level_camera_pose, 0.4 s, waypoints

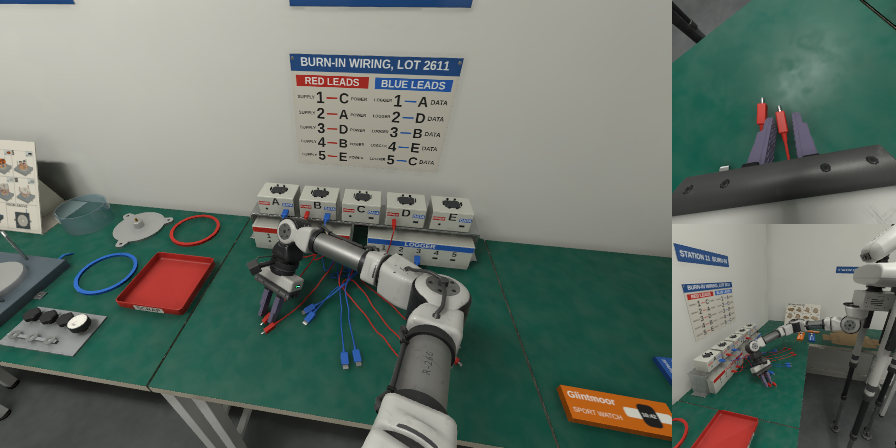R -170 643 442, -33 83 -44, -82 -1 58, 23. Base. Head 7 39. Camera 658, 0 62 78, 100 0 0
R457661361467583456418499558023 B500500500 E500500

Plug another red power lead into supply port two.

R458661360468584456418499558000
